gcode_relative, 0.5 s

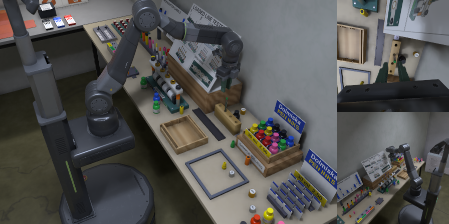R 592 -218 200, 0 1 -100, 96 27 0, 23. Base. Camera -170 -1174 1088, 33 68 -65, 89 -45 -1

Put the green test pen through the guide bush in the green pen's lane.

G91 G1 X8.4 Y-9.8 Z-7.8
